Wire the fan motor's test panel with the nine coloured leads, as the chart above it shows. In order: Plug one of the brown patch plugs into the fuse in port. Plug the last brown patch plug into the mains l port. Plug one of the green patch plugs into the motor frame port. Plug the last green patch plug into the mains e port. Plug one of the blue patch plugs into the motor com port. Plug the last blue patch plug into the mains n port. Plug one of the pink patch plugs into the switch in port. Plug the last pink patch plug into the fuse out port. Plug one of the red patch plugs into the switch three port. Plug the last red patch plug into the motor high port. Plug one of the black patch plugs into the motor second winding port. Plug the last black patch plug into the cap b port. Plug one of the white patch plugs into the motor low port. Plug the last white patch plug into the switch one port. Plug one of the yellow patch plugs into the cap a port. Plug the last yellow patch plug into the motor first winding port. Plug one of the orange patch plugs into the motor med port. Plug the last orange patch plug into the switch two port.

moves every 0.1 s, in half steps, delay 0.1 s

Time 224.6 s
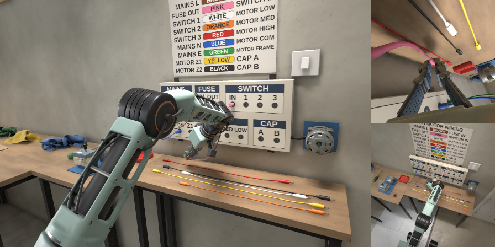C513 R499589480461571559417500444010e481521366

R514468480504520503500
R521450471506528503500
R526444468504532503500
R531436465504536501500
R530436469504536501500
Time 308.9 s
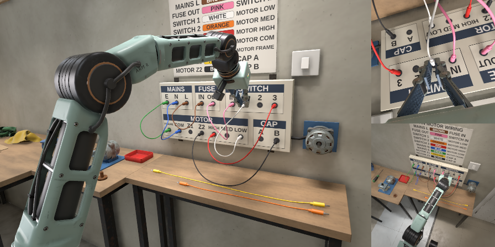C513 R549533456537564567412500548010e465504346

R515500529505500497500
R516500527
R514502527
R511502520
R505502509502498498500
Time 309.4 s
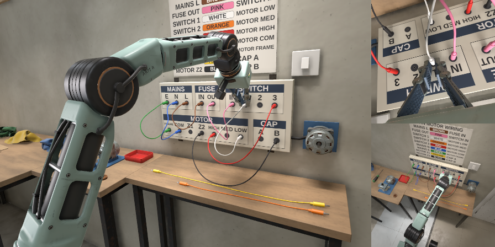C513 R550532458537564567413500549010e467505348

R498502500500498500500
hold
R498502500
hold
hold
R498502500500500500510
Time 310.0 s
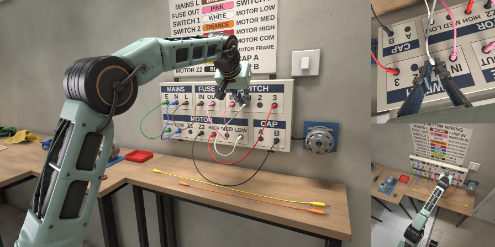C513 R550532458537564568412500548010e466505347

R498500500
hold
R502498500
R497492493
R490478478
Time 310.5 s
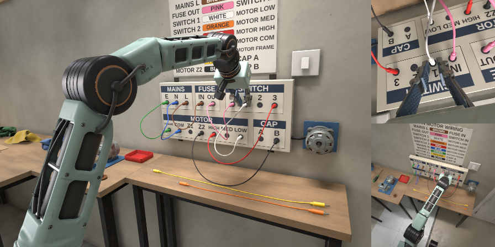C513 R549532458537564568412500548020e466504347

R480466454500504500500
R475462433500508500500
R482478418500518500500
R495508412500528500500
R505536416500534500500
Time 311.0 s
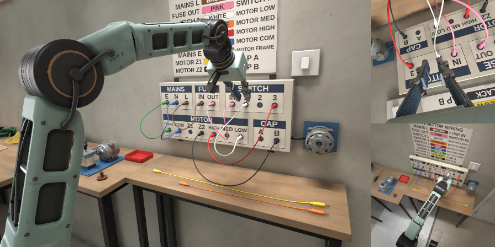C513 R545527440546563563419500559020e453498334

R512548421500538500500
R519554428500538500500
R524564431500538500500
R529568440498536500500
R534576447498536500500
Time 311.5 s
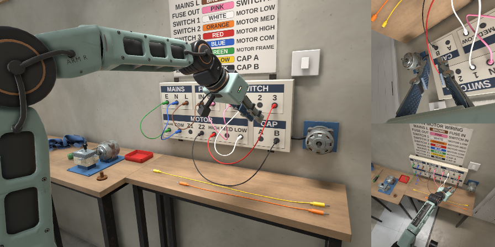C513 R551544419566562541447500585020e445497326

R540578456500538500500
R545580463500538502500
R552578469500538502500
R560574472500538500500
R565572475500538500500
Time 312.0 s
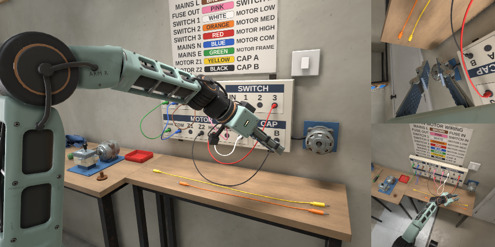C513 R565565409576563516480500598020e452498335

R571570476500538502500
R572566474500538502500
R574564474500536502500e564536564
R565554477500532502500
R548538482500524500500
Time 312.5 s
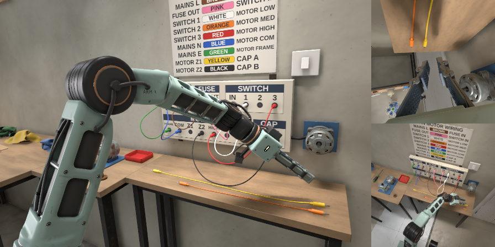C513 R583581403576564492510500600020e468507352

R528522491500514500500
R511508496
hold
hold
hold
